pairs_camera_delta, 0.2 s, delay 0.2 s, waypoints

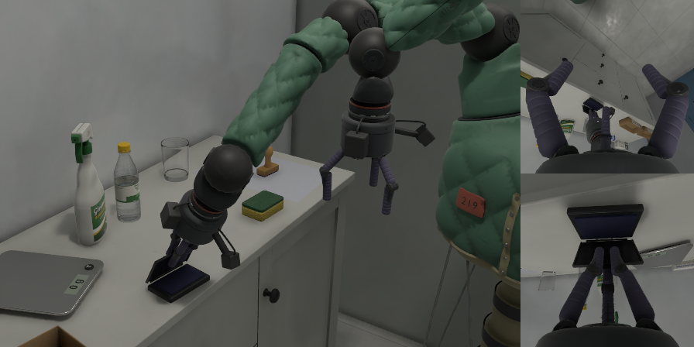R -153 149 1209, -42 64 64, -22 61 -76, 12. L 167 43 1100, -1 91 42, 54 36 -76, 102. Camera 708, 2 -91 -42

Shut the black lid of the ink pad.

R: position x=+15 y=+11 z=-9 rotation rx=+0.8 ry=-0.3 rz=+0.7 grip=+44 | L: position x=+0 y=+0 z=+0 rotation rx=+0.0 ry=+0.0 rz=+0.1
